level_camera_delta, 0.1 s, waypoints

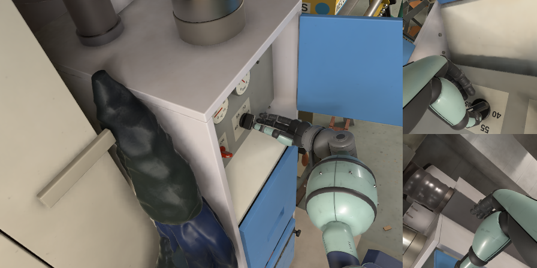R 416 386 739, -96 7 -27, -26 7 96, 96, tips 15 -12 123, 21 106 124, 4 106 125, -13 107 122. L 32 628 585, -90 -17 40, -19 -68 -71, 29, tips 15 -24 124, 21 -69 126, 4 -69 125, -12 -69 122. Camera 1897, -14 73 67, 98 19 0

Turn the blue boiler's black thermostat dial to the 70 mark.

R500500500500500500500 L485497507500500500499t500500500i500500500m500500500r500500500
